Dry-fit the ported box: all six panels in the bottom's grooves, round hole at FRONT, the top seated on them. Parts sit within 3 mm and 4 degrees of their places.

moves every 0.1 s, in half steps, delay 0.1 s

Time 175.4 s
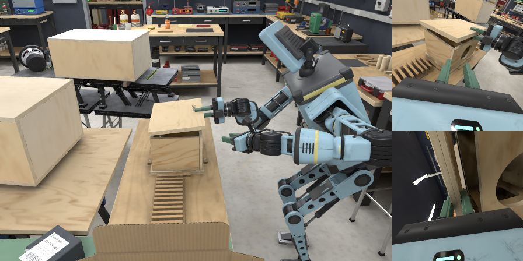C527 R498643572401510497510599503018e586678629 L529638509442531575579500561030e634612447

R496506502504502504500e489492513
R498502500
hold
hold
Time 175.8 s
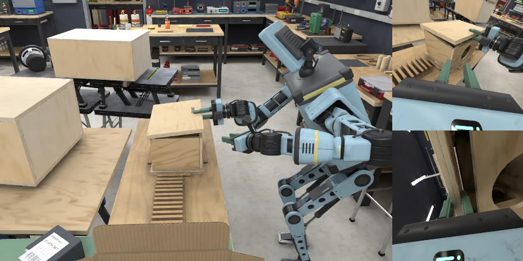C527 R496645572401512499512599505018e584677631 L529638509442531575579500561030e634612447

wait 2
R502496502e496498508
R502500502498498506500e493496514
R502500502e489494517
R502502502e489494515
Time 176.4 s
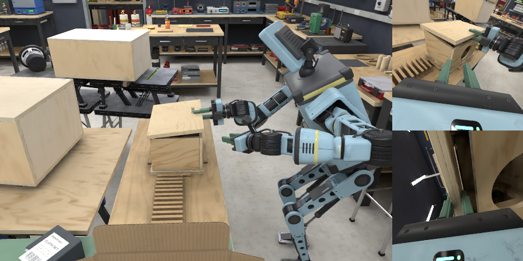C527 R496645572401512498512599504018e583676633 L529638509442531575579500561030e634612447

R502502500
R502502500
R502504502
R502506502
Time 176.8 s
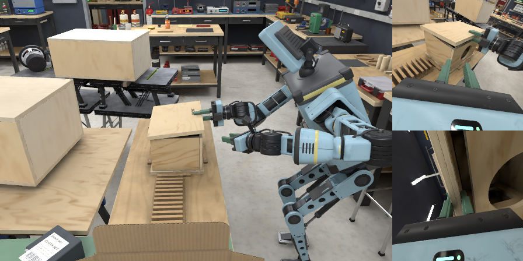C527 R497647573401511498511599504018e582676635 L529638509442531575579500561030e634612447

hold
hold
hold
R500492500
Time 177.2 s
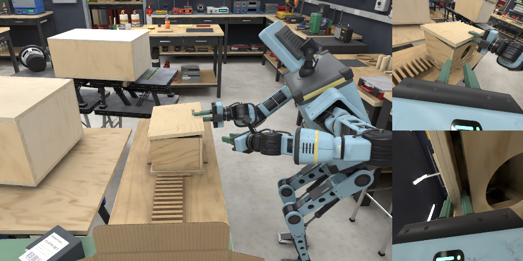C527 R497648573400509498509599504018e583677635 L529638509442531575579500561030e634612447

R500484500
R500480500
R500480500
hold
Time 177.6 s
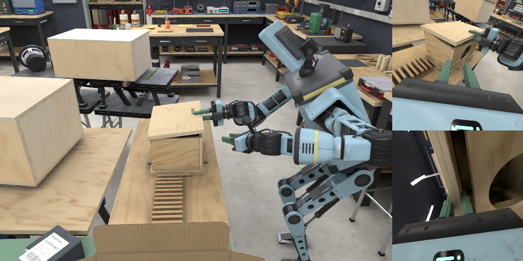C527 R496646573401512498512599504018e582676634 L528638509442531575579500561030e634612447

hold
hold
R500496500
hold
R500498500
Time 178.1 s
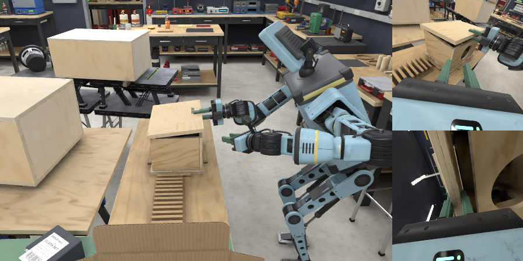C527 R496645573401512498512599504018e582675634 L529638509442531575579500561030e634612447

R502500500
R502504500
R502504500
R502504502
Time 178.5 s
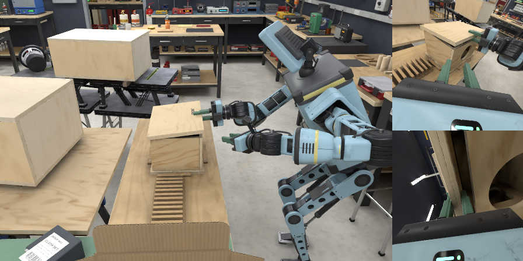C527 R496647573401511498511599504018e582676634 L529638509442531575579500561030e634612447

R502504502500500504500
hold
hold
hold
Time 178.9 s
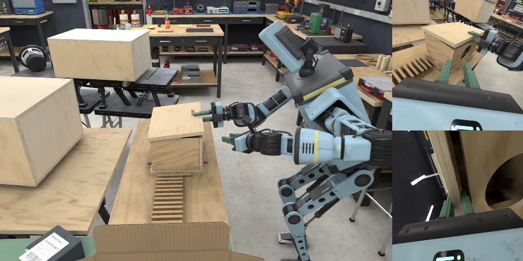C527 R496648573401512498512599504018e583677635 L529638509442531575579500561030e634612447

R500496500500500500510
R500494500500500500508
R500496500
R502496500
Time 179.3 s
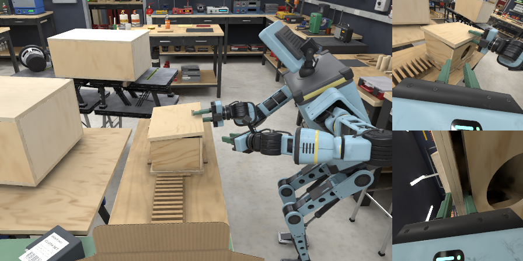C527 R496647573401512498512599504027e582676634 L529638509442531575579500561030e634612447

R512496501
R522496501
R526494501
R526494501
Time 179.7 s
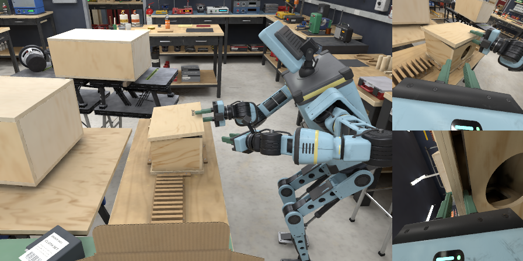C527 R499647573401512498512599504027e583677635 L528638509442531575579500561030e634612447

R526494501
R524496501
R516496499
R508498500
